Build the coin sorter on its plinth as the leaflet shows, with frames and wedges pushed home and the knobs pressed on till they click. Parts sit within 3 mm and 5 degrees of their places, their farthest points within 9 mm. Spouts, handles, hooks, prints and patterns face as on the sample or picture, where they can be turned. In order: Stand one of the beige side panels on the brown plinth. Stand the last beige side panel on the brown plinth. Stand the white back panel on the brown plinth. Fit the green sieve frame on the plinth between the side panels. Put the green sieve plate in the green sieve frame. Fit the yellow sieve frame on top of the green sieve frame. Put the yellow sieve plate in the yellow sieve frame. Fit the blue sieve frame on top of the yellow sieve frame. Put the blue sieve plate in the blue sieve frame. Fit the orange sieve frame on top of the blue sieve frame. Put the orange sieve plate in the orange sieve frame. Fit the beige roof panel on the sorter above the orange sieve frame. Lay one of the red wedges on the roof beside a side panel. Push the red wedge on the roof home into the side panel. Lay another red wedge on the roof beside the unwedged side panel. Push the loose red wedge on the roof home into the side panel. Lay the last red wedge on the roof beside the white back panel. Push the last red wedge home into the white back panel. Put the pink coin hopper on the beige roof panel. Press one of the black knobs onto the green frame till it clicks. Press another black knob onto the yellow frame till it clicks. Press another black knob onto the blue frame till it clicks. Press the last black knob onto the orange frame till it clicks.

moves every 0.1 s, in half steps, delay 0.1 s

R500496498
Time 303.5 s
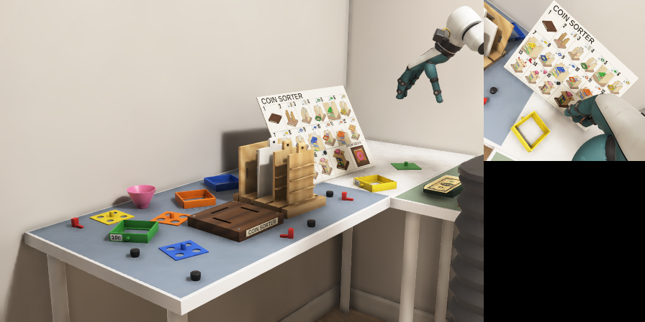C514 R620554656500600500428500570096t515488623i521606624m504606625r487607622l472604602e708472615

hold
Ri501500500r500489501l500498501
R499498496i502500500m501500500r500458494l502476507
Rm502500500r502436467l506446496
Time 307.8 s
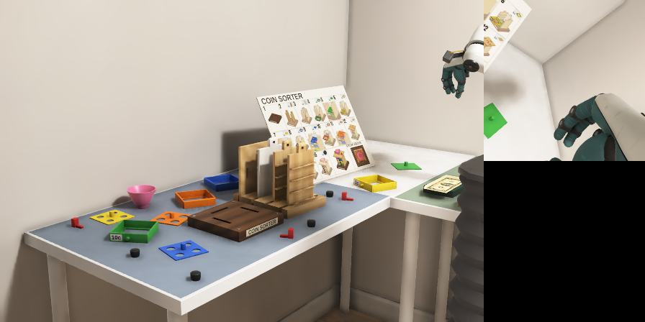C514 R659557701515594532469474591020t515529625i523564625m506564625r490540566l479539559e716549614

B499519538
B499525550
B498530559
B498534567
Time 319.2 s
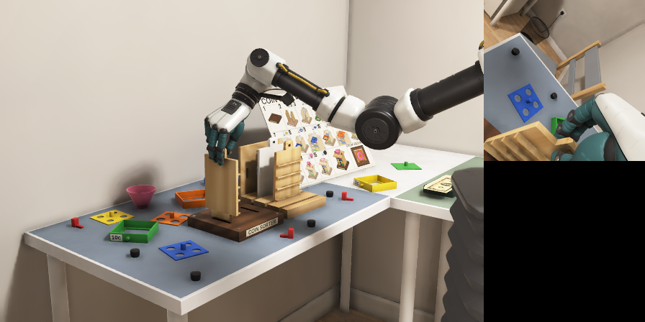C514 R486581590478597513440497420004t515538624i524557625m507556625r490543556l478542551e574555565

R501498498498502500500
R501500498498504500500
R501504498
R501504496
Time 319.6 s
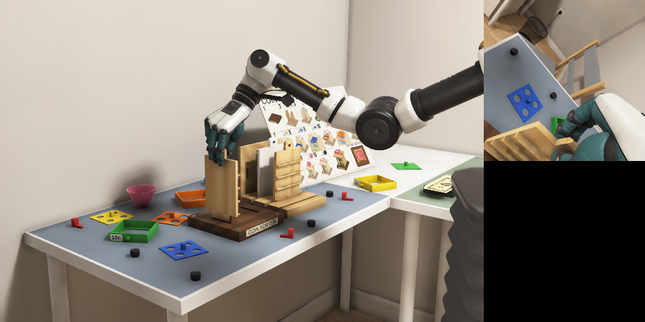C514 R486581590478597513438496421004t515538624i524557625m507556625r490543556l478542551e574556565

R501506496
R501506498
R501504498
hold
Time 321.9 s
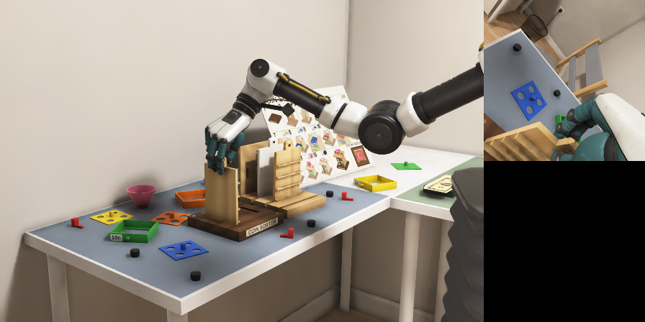C514 R486587590477597513438496422006t515536624i525557625m506557625r490543556l478542551e576558565

Ri499507500r500498506l500499503
Rt500496500i499503500m500504500r500500505l501498506
R501494498r500499503l500500503
R501480498r500500502l500500503
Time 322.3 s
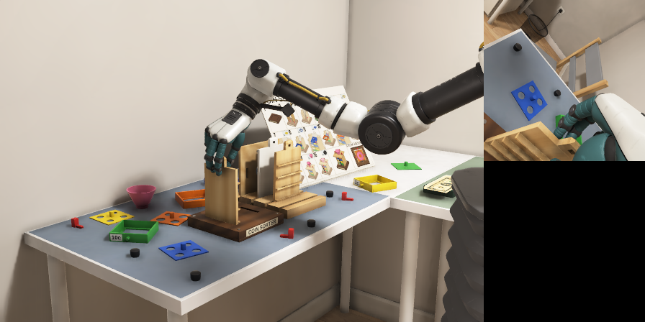C514 R486587590477597513438496422022t515528624i524565625m506565625r490541561l478540554e576558565

R501464498r500500502l500500502
R501446498r500500502
R503436497r500500502
R503442497r500500502l501500501
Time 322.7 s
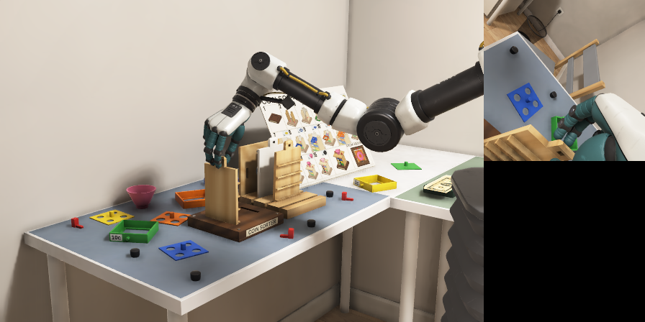C514 R486581590477596513438496422021t515529624i524564625m506565625r490541563l478540558e575556566

R501456498r500500502
R501476498
Rr500499501l500499501
hold
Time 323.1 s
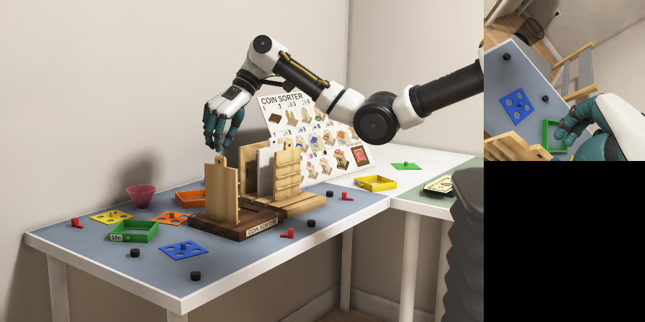C514 R486572590477596513438496422021t515529624i524564625m506565625r490541565l479540559e573553566

hold
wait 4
R506494501498504500500
R512492507496510499500
R519488518489518498500
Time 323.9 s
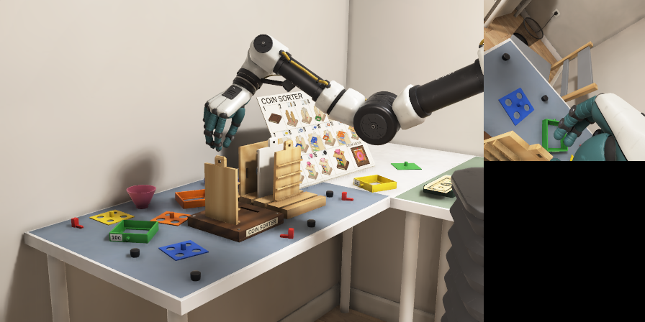C514 R487572590477597512437495423021t515529624i524564625m506565625r490540566l478539560e573553567

R525484525487524499500
R530482530485530499500
R532484531483532498500
R533484533481534498500
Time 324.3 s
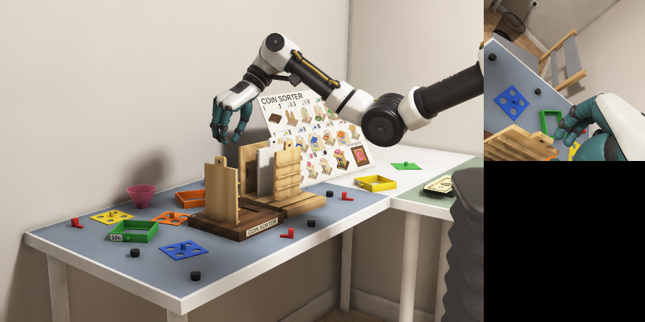C514 R492570596480598507424489436021t515529624i524564625m506565625r490540566l478539560e579555572

R531486534483534498500
R531488534483534498500
R533488533483532498500
R533490533484532500500
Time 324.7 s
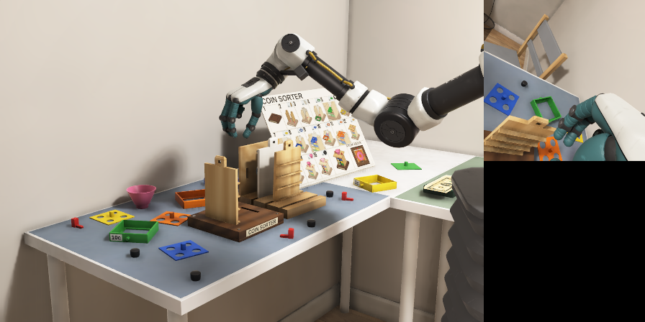C514 R499567604483598498410483460021t515529624i524564625m506565625r490540566l478539560e590557580

R533492533484534500500
R533494533483534498500
R533494533481534498500
R533496533481534498500
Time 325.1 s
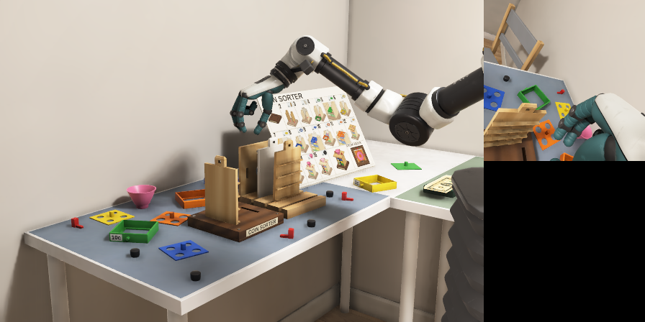C514 R504567610482598491403481482021t515529624i524564625m506565625r490540566l478539560e598557585

R533496535483532498500
R533498535483532498500
R533498533483534498500
R533500533483534498500
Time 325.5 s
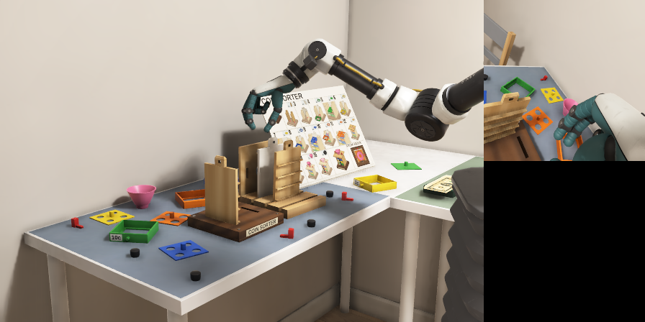C514 R510567617480597483402482508021t515529624i524564625m506565625r490540566l478539560e608555590

R533502533483532498500
R533504533483532498500
R533506533483534498500
R535506533483534498500
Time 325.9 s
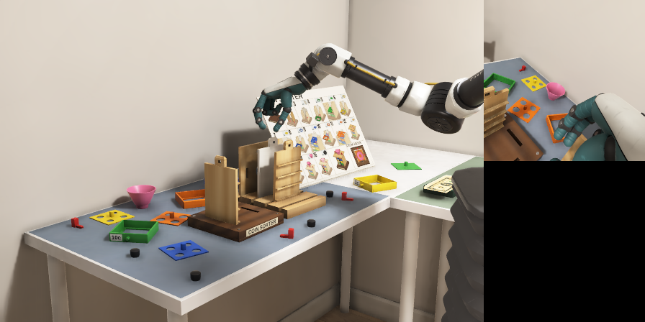C514 R517568625477594476406486532021t515529624i524564625m506565625r490540566l478539560e618552595

R535506533483534498500
R535508533483534498500
R533512533483532498500
R530512530485530499500
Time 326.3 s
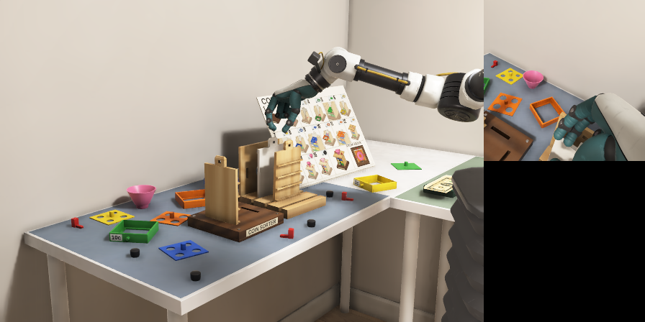C514 R523570632472591470417492555021t515529624i524564625m506565625r490540566l478539560e628547599

R529510528485528499500
R523508519489522498500
R515504511494514499500
R507500504496508499500
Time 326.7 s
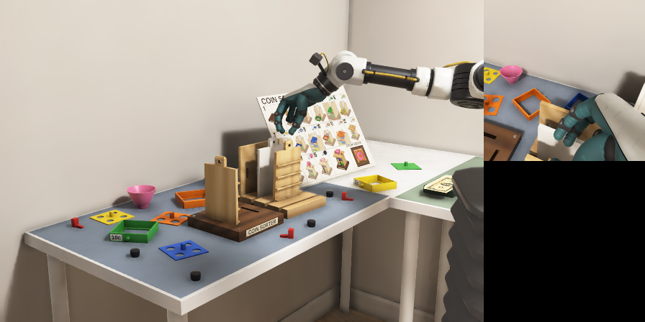C514 R528573637467589467428499569021t515529624i524564625m506565625r490540566l478539560e635540602

hold
R501496498500500500500
hold
hold
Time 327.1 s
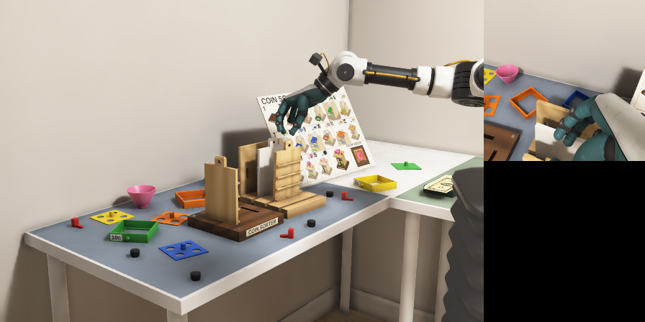C514 R528573638466588467429500571021t515529624i524564625m506565625r490540566l478539560e636539602

hold
R502510493502500501500
R506526490505500503500
R508534490505500503500
R506534492
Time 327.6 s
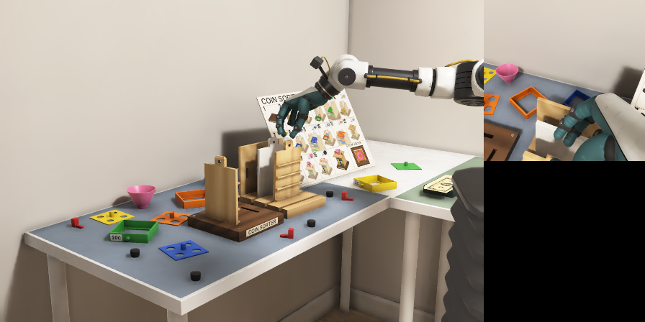C514 R529576637466588468429498571021t515529624i524564625m506565625r490540566l478539560e638539602

R503534495
R500532498500500502500
R498528499
R500524498
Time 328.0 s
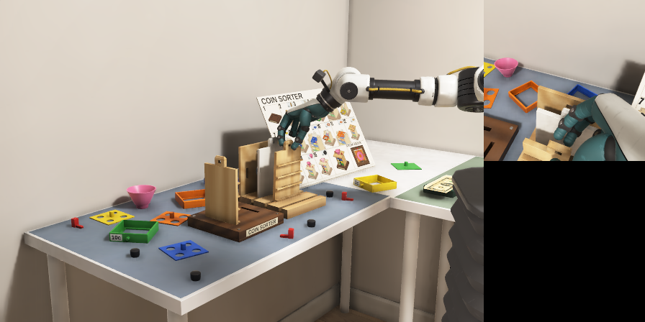C514 R529583637465588469429496571021t515529624i524564625m506565625r490540566l478539560e638543600

R501512498
hold
hold
Rt500505500i500497500m500496500
hold
